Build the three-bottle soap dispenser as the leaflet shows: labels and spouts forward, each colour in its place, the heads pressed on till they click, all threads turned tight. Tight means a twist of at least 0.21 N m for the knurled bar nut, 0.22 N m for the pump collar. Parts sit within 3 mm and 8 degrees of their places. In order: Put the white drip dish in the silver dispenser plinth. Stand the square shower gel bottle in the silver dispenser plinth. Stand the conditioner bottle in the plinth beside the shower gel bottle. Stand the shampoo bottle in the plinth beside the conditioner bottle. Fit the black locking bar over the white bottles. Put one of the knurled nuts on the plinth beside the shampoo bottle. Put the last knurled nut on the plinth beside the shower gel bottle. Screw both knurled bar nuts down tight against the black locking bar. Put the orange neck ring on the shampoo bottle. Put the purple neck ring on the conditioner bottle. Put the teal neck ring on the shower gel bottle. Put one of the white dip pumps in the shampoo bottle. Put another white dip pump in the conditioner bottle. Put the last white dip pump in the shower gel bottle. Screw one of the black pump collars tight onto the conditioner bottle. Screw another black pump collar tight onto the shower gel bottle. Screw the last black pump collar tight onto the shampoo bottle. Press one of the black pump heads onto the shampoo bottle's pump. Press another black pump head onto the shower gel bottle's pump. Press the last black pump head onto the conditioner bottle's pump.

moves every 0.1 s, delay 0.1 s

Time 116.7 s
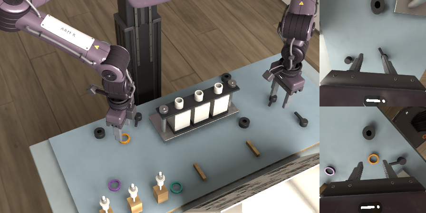C548 R470753458500600500531500595054e407648473 L597751487500600500456500590052e613643550

R501512502500501500500
R501523502500502500500
R501524502
R500517501e504513498
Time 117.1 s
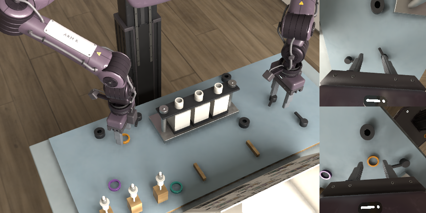C548 R471761458500600501532500595054e410652472 L597751487500600500456500590052e613643550

R499509502e500511500
R499502502
hold
R500499501499500500470
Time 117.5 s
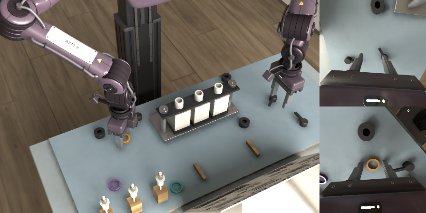C548 R471764458500600500532500595054e409654472 L597751487500600500456500590052e613643550

hold
hold
hold
hold
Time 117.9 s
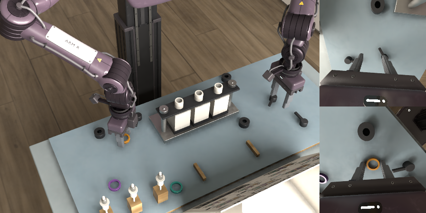C548 R471764458500600500532500595036e409654472 L597751487500600500456500590052e613643550

hold
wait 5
R499499502
hold
hold
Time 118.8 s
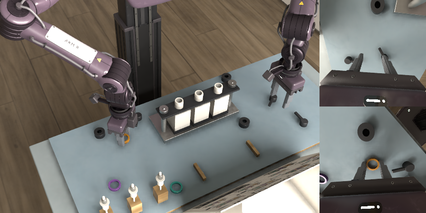C548 R470764458500600500532500595036e409654472 L597751487500600500456500590052e613643550

hold
R506480506
R513462513
R521460522
R529467530e521489489
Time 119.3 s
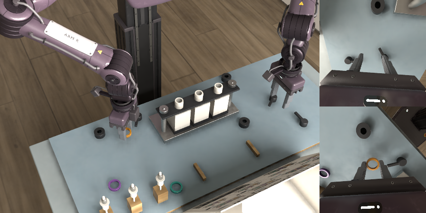C548 R474753462500600499533501595036e409651472 L597751487500600500456500590052e613643550

R535472534e530490485
R538476534e538490484
R541478532501499500500e545485484
R544478528e550479486
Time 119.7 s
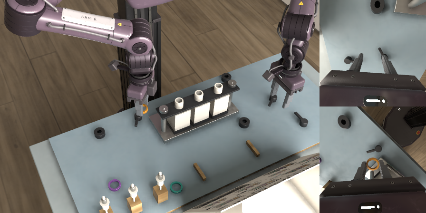C548 R490742476500600499532501595036e425645465 L597751487500600500456500590052e613644550

R546478523e553476491
R547478518e555472498
R549477513e554470504
R550477509e549477507
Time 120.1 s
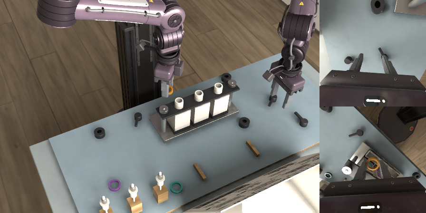C548 R510732485500600500532500595036e449633464 L597751487500600500456500590052e613643549

R550478505e545487509
R549480502e542491510
R548481500e541491513
R543485499e538486517
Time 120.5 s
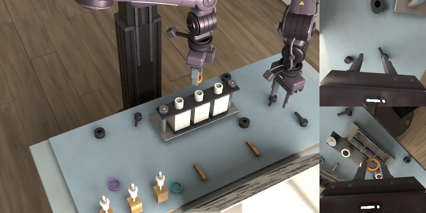C548 R533723486499600500532500595036e468627469 L597751487499600500456500590052e613643549

R529499499e527493513
R515511500e517504506
R504511500
hold
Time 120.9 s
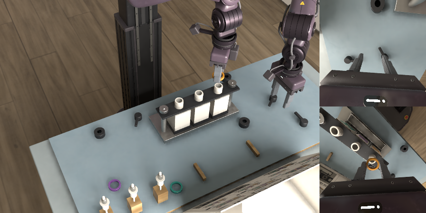C548 R545724486499600500532500595036e477627472 L597751487499600500456500590052e613643550

R498500500
hold
hold
hold
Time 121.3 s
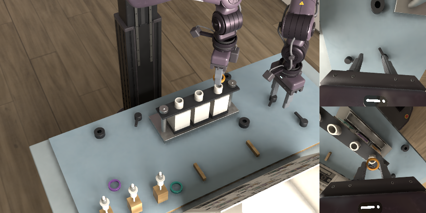C548 R545724486500600500532500595036e477627472 L597751487499600500456500590052e613643550

R497500500
hold
hold
hold
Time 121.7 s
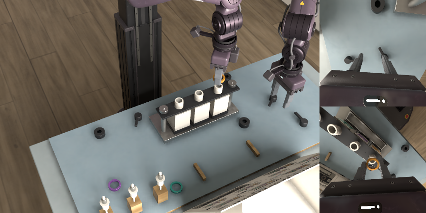C548 R545724486500600500532500595036e477627472 L597751487499600500456500590052e613643550

hold
R500506500
R500513499
R500513499
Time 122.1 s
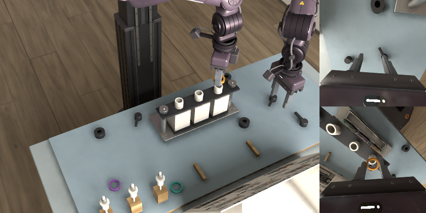C548 R545727485500600500532500595036e478628472 L597751487499600500456500590052e613643550

R499510500
R498509501
R498508501
R499509500
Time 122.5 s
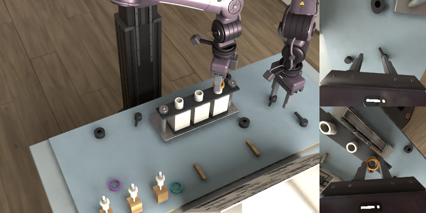C548 R545732485500600500532500595036e479631472 L597751487499600500456500590052e613643550

R499511501
R499510501
R498508501
R498504500
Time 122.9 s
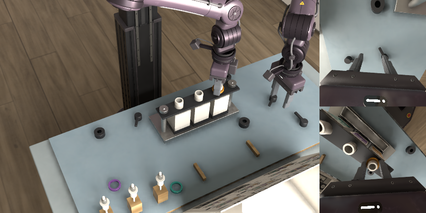C548 R545736485500600500532500595036e480634471 L597751487499600500456500590052e613643550

hold
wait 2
R499499501500500500513
hold
hold
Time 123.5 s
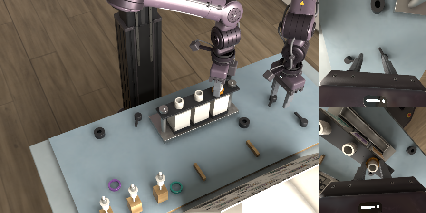C548 R545737485500600500532500595036e480634471 L597751487499600500456500590052e613643550

hold
hold
hold
R498488500500499500500
R497469499500497500500e492480502
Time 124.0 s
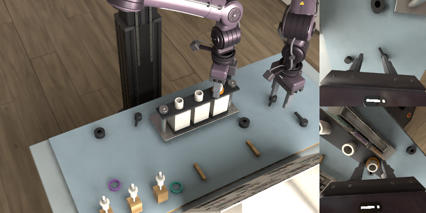C548 R545736485500600500531500595049e479633471 L597751487499600500456500590052e613643550

R488460492500495499500e482475500
R475465480500492500500e470477496
R465478471500490500500e464484494
R459492466500490500500e462492492
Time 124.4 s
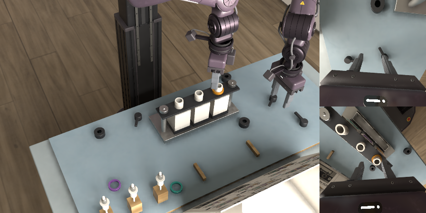C548 R538721479500600500522500598049e466623470 L597751487499600500456500590052e613643550

R458503464500490500500e463499492
R458509464500489500500e466502494
R458512465500489500503e469503496
R459513466500490500500e471504497
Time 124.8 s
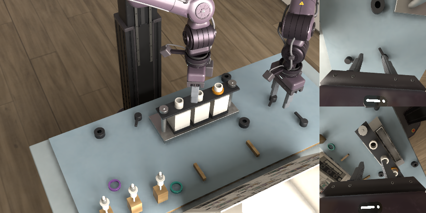C548 R520723463500600500506500600049e449623467 L597751487499600500456500590052e613643550

R459513466500490500504e471512496
R459513465499490500500e470517496
R459513465499490500500e472518497
R459513465500489501500e474520498
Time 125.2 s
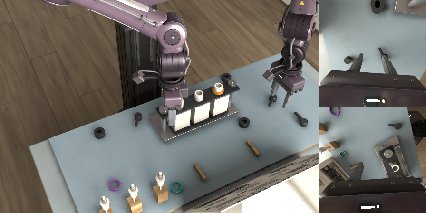C548 R502729447501600500490500600053e435628466 L597751487500600500456500590052e613643550

R459513465500489500500e478520499
R460514466499490500500e481518500
R460515466499490500500e486516500
R460516467499490500500e488518500
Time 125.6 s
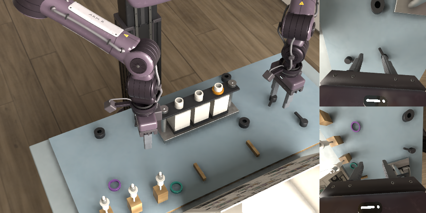C548 R485736432500600500475500597053e425636467 L597751487500600500456500590052e613643550

R462519468499490500500e493518499
R465524470500489500500e500520497
R472528477500491500500e504522496
R484530487499494500500e506523496
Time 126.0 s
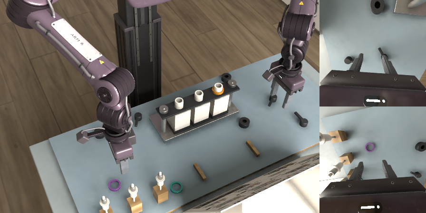C548 R468745418500600501460499592053e422645466 L597751487500600500456500590052e613643550

R494523495499496500500e505519496
R499510500
hold
hold
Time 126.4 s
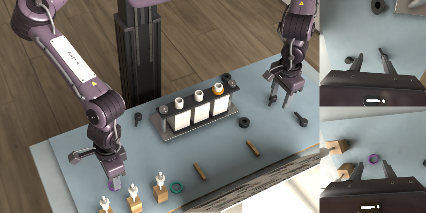C548 R465754415500600501455499589053e422649466 L597751487500600500456500590052e613643550

R500498502
R500505502499500501500
R501517504499501501500
R502522505499501500500
